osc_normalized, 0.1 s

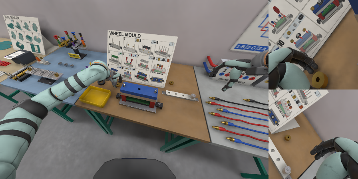R 436 -332 1052, 0 0 -100, 100 -1 0, 65, tips 13 1 104, 20 78 106, 5 78 106. L 590 115 870, 0 0 -100, -91 42 0, 40, tips 13 -13 105, 20 -66 105, 6 -66 105. Base. Head 1 39. Camera 179 0 1304, 64 1 -77, 1 -100 0

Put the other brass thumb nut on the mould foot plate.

[0.000, 0.000, 0.000, 0.000, 0.000, 0.000, -0.61, 0.000, 0.000, 0.000, 0.000, 0.000, 0.000, 0.000, 0.000, 0.000, 0.000, 0.000, 0.000, 0.000, 0.000, 0.000, -0.02, 0.000, 0.000, 0.000, 0.000, 0.000, 0.000, 0.000, 0.000, 0.000, 0.000, 0.000, 0.000, 0.000, 0.000]
